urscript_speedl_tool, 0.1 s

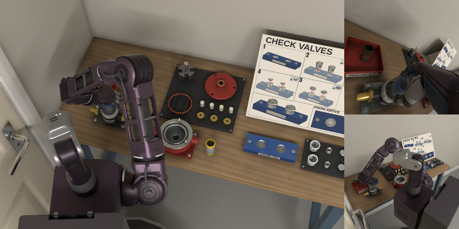R -276 1334 833, 0 100 0, 84 0 55, 39, tips 9 15 104, 19 67 105, 4 67 105, -11 60 102, -23 62 92. Base. Camera 1425, -4 86 51, 100 4 0

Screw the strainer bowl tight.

speedl(in_tool([0.000, 0.000, 0.000, 0.00, -0.01, 0.22]), a=5)
rq_move(179)
set_thumb([0.000, 0.000, 0.000])
set_index([0.000, 0.000, 0.000])
set_middle([0.000, 0.000, 0.000])
set_ring([0.000, 0.000, 0.000])
set_little([0.000, 0.000, 0.000])
set_base([0.000, 0.000, 0.00])
